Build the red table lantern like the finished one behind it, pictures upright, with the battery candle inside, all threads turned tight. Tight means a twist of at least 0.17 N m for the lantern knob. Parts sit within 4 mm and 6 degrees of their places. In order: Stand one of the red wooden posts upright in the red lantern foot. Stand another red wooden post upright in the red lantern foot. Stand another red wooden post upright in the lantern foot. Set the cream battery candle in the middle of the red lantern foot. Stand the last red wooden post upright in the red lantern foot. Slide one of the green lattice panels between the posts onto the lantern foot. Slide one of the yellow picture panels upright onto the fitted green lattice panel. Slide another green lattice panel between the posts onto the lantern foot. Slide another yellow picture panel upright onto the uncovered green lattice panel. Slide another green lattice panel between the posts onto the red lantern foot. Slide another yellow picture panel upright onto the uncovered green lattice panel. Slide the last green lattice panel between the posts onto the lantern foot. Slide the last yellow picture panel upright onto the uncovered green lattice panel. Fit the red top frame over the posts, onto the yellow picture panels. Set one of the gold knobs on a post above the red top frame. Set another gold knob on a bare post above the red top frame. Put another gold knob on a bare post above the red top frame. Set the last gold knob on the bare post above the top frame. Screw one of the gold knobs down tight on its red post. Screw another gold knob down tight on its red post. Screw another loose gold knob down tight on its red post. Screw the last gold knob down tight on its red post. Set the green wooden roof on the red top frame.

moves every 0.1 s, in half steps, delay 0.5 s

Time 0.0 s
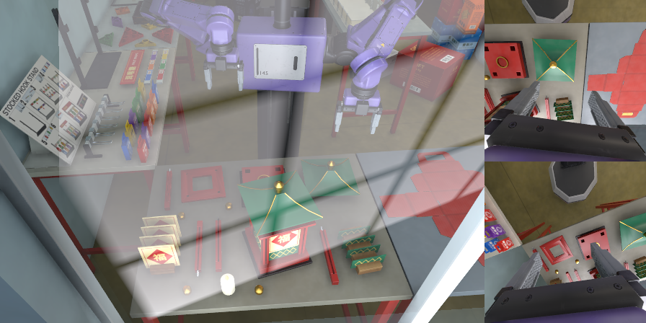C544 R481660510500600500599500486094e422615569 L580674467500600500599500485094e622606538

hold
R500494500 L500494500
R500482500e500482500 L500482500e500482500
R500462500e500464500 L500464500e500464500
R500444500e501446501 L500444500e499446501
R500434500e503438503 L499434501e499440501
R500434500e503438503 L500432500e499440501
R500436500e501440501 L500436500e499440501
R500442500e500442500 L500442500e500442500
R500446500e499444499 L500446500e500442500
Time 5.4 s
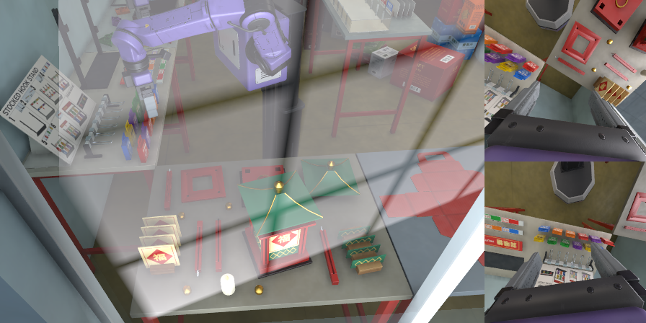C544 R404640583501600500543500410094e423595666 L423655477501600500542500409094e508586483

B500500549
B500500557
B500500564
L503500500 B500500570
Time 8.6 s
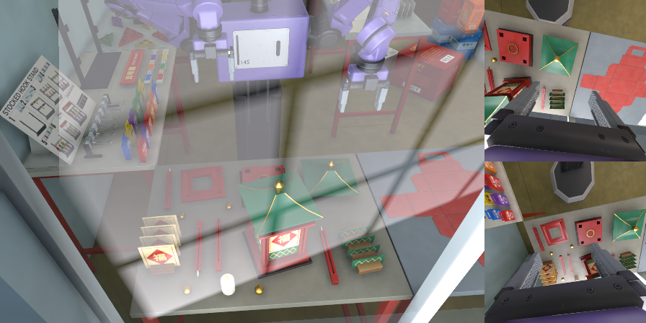C544 R475640490500600500600500504094e406595537 L580654466500600500600500504094e608585544

R498554453487444502500
R497572439482426505500e482558455
R497582428478414506500e481570451
R497586422476406510500e481576451
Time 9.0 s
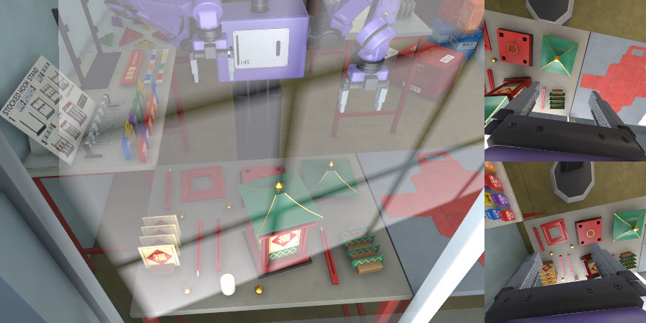C544 R475640490500600500600500505094e406595537 L580654466500600500600500504094e608585544

R497588419475402512500e483578454
R497590419473402516500e488576458
R497590419474402519460e491574463
R497590419472404523460e492570468
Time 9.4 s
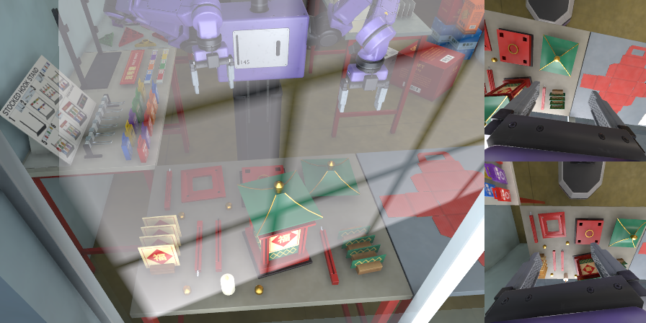C544 R475647484500600494596502529094e404600533 L580654466500600500600500504094e608585544

R497588419472404526460e495570470
R497588419472406529479e498566473
R497590419472406532500e502566474
R497590419474408536500e501562479
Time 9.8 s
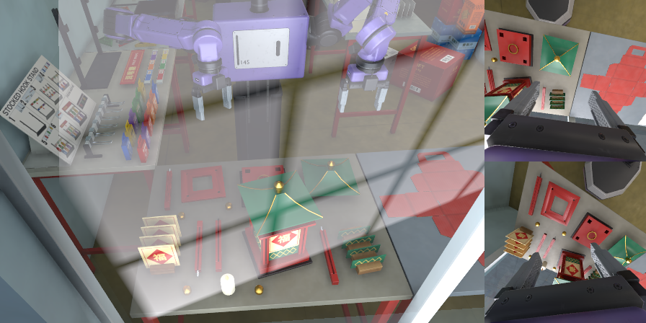C544 R474660472501598481569513572094e402612525 L580654466500600500600500504094e608585544

R497592419473410537500e507560479
R495592421473412540500e508558480
R495594421473412543500e509558481
R495592421471414547500
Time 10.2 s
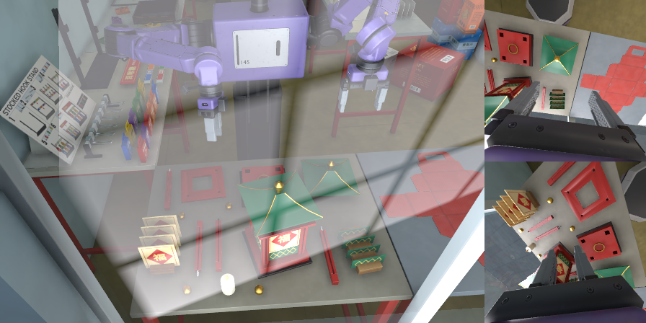C544 R474674459501595468522531593035e401622520 L580654466500600500600500504094e608585544

R497590419471414550500
R498584418471416553500
R498580415472418556500
R500580414472420559500e538538472 Le500500500
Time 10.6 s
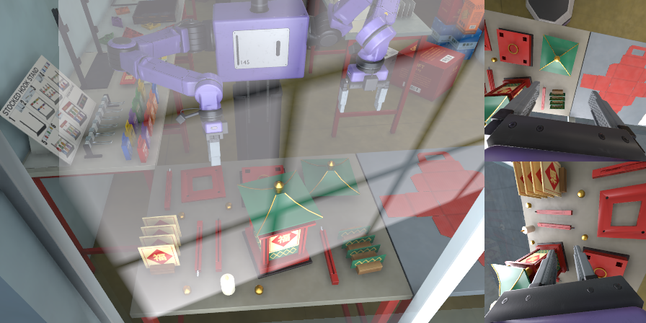C544 R473688446502590456470542585035e402632516 L580654466500600500600500504094e608586544

R500580414472422561500e540540472
R501580421474430559500
R500578434477442550500
R500568453484460534500
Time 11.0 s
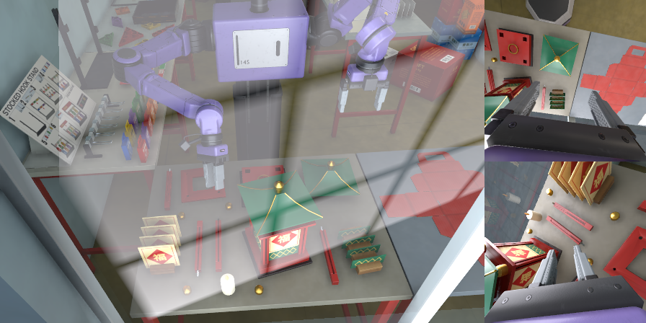C544 R473702434503583445426539555035e405639513 L579654466500600500600500504094e608585544

R499556472489476520500
R500540486
R500526494
hold
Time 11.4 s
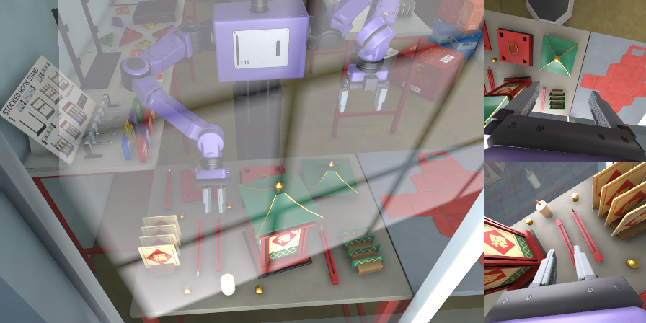C544 R473715420503575434402516514035e411645508 L580654466500600500600500504094e608586544

hold
hold
R500500500
hold
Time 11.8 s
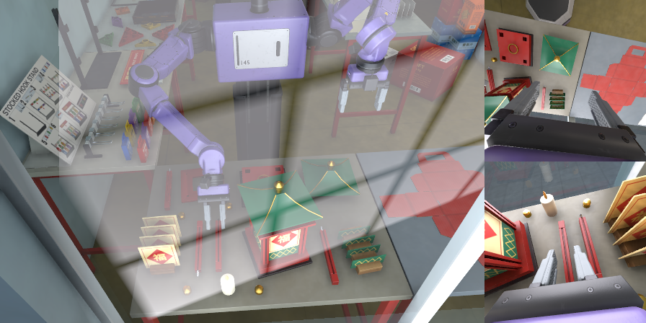C544 R473725414504571430400501495035e416649506 L580654466500600500600500504094e607586544

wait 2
R501508499 L500506494497508500500
R504518498501500501500 L498512487494518500500
R504538498e514526497 L497528475490536499500
R504552498 L496542460484556496500
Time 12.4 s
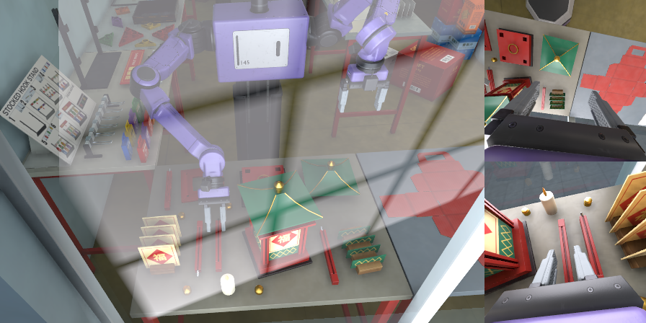C544 R473727414504571429400500495035e417650506 L580654466500600500600500504094e607586544

R503554500 L493556446479574493500
R501544499 L489566437476588491500
R500526500 L487570432473596485500e530552460
R500512500499500501466 L483574431473600482500e527556457
L483574431471600478500e523556458
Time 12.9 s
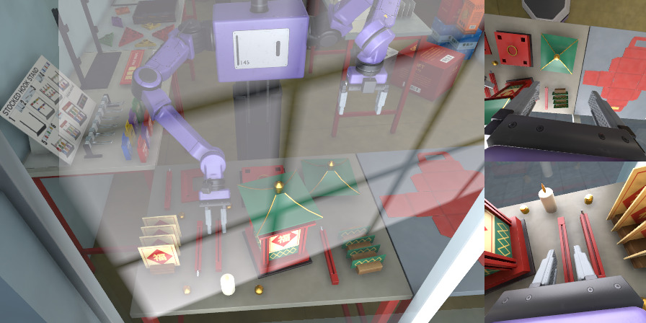C544 R473730414504571430400500495035e418651505 L579656463500600497600500493094e608587543

L480574431471600475460e516554457
L480572431470598471460e509552459
L479572430471598467460e503550459
L483572431472596462470e501550459
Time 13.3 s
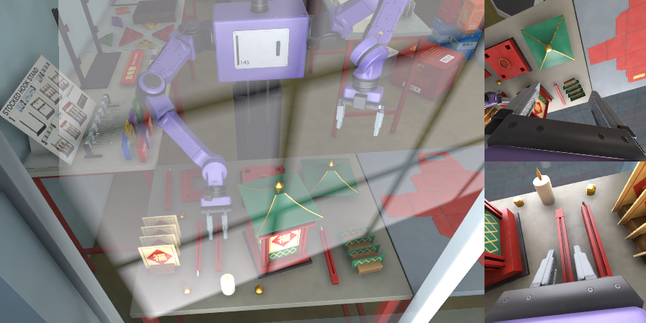C544 R474736414504571430400500495035e421656505 L578666454501599484586491449094e612593537

R500498500 L487572430472594460500e498550459
R500488500 L494572428472594454500e496552460
R501474501500500497500 L500570428472592451500
R507456510503504491500 L503570428472590448500
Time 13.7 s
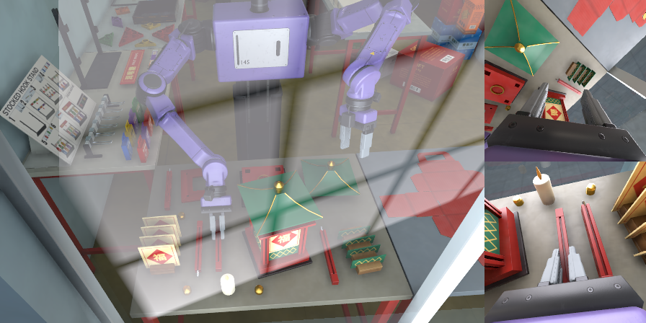C544 R474737414503571430400499495017e421656505 L575678443502595469546472416054e615601530

R515444525507508481500 L498570429472588445500
R531438549515516464500e458474518 L487570432473586441500
R544436570522524449500e448474525 L476570435472582437500
R557438588528530439500e447480529 L459570441473578436500
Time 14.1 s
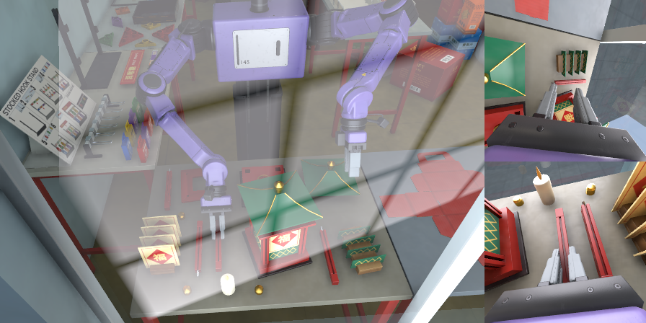C544 R474736414503571429400499495017e421656505 L573689432503589455492455411034e615609524

R563438596535534434500e454484528 L448570445472574434500
R566438599538536434500 L438572449472568434500
R567436600542536435500 L433574455473564436500e431566453
R569436599545538438500 L435574460475554443500
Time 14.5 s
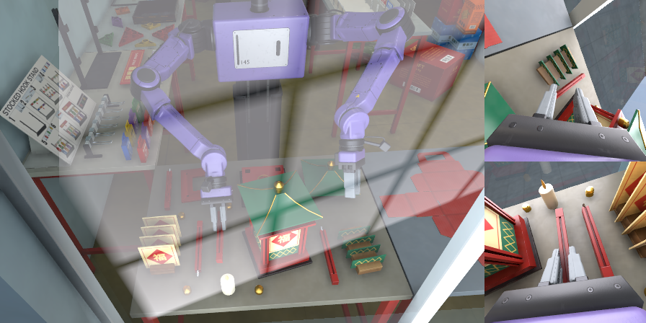C544 R476728418508573432401511500017e417651506 L573700421503581441440454434034e612617518

R571434599548538441500 L444572469479542452500
R573436597551538444500 L460562478485528466500
R574440599555536445500 L476552488490516479500
R576444600558536448500 L489536495
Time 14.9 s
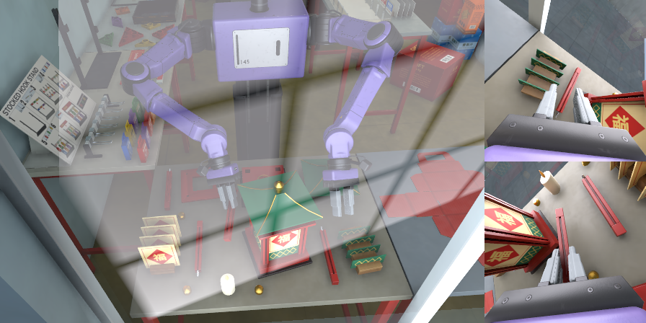C544 R486718433523579443412542522017e409649510 L565711412504570429408475470034e603624510

R577450599563538449500e493496504 L496524499
R577458599568538452500 L500512500
R578464597571538455500
R578472597575538459500
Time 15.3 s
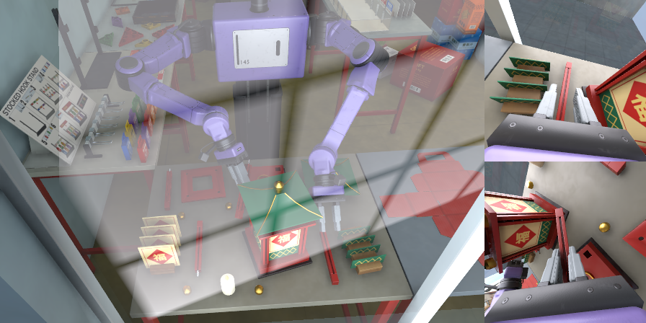C544 R496708448538582457435557551017e405646513 L557722407504562421400497493034e593634505

R577478596577536463500
R570486589574534469500e517518488
R560496577566528475500 L500500500
R542508554548520482500
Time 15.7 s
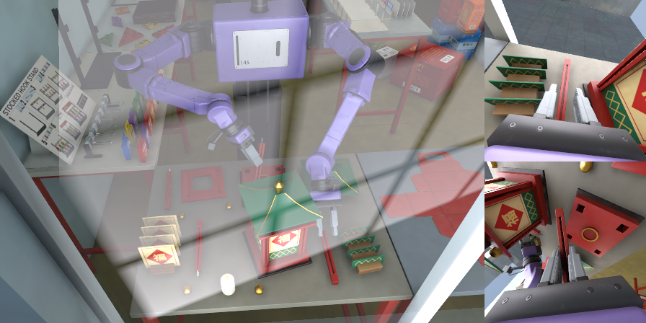C544 R508701463554581475463549579017e404644514 L556726407504560420400500495034e591639504

R526520533529512489500
R512524517515504495500
R504520507
R501514501
